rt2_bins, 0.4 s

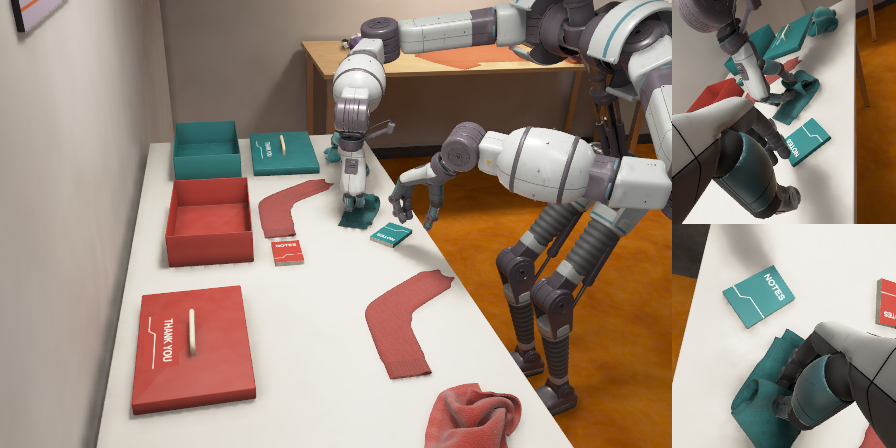R 693 -42 47, -30 -51 -80, 42 68 -60, 5, tips 22 46 152, 29 71 154, 6 71 154. L 640 210 102, 1 0 -100, -46 89 -1, 41, tips 21 -28 154, 30 -88 155, 6 -89 155. Base. Camera 1267 1401 789, -29 -83 -47, -95 32 2

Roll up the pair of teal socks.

0 130 131 127 128 128 127 255 127 124 130 128 131 128 128 129 128 128 128 128 128 128 128 168 128 128 128 128 128 128 128 128 128 128 128 128
